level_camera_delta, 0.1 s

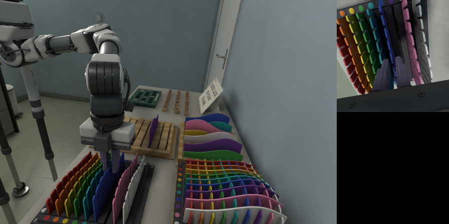R -112 331 355, 1 100 -1, 99 -1 -11, 12. Base. Camera 397, 4 43 90, 100 -10 0

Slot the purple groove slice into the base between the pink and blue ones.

R502466502500502500500 B500500500
